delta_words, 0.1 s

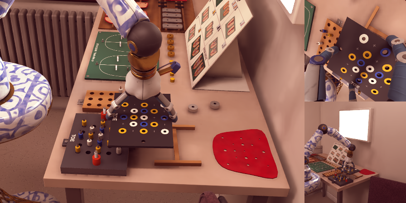R 1 605 818, 0 95 32, 0 32 -95, 140, tips 0 -55 151, 82 33 140, -83 35 140. Base. Camera 702, 3 58 81, 100 -4 0

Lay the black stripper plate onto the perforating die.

R left 39 up 2 near 2 tipaway 0 close 15i465494509m535494509 B500500500
